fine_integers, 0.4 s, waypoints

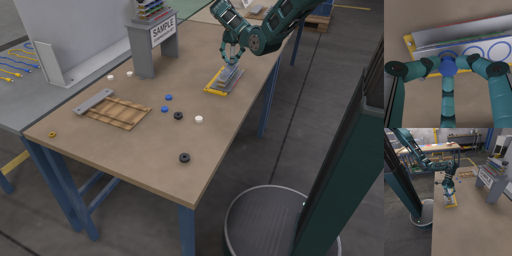R 410 -307 885, 0 0 -100, 64 77 0, 24, tips 0 -21 152, 18 10 152, -17 10 153. Base. Camera 62 763 1442, 35 -68 -65, -89 -45 -2
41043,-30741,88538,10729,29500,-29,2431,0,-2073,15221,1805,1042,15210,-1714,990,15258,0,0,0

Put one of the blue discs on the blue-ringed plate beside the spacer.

41037,-30709,87666,10657,29521,-25,1046,0,-2071,15168,1811,996,15161,-1665,940,15206,4,0,0
